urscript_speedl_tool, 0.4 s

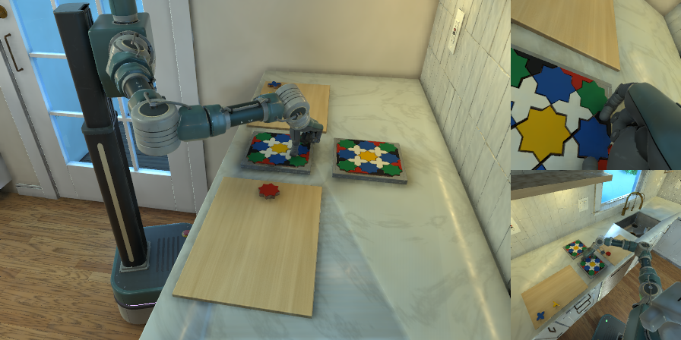R 125 591 949, 1 100 0, 52 0 86, 30, tips 15 16 108, 16 77 107, 7 45 63, -11 43 56, -22 42 51. Base. Camera 610, -1 57 82, 100 1 0

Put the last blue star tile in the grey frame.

speedl(in_tool([0.011, -0.028, -0.158, 0.01, 0.01, 0.19]), a=5)
rq_move(121)
set_thumb([0.001, -0.037, 0.039])
set_index([-0.003, 0.040, 0.045])
set_middle([0.000, 0.000, 0.016])
set_ring([0.001, -0.006, 0.013])
set_little([0.001, -0.004, 0.012])
set_base([0.000, 0.000, 0.000])
